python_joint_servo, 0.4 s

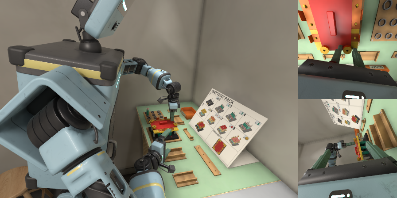R joints 50 32 -99 115 -68 -41 14, 328 62 129, 61 79 0, 1 -1 -100, 110. L joints 90 63 -100 110 -102 73 -137, 406 336 99, 1 0 -100, 11 99 0, 32. Torso joints 502. Base. Camera 183 -563 633, 7 91 -40, 100 -8 0
right.servo_j([0.866, 0.554, -1.729, 2.014, -1.180, -0.720, 0.240])
right.gripper.move(0.110)
left.servo_j([1.576, 1.100, -1.753, 1.911, -1.787, 1.267, -2.398])
left.gripper.move(0.032)
torso.move(0.502)
base.move(0.000, 0.000, 0.000)

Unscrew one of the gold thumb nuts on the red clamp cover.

left.servo_j([1.578, 1.102, -1.756, 1.914, -1.785, 1.263, -2.725])
left.gripper.move(0.015)
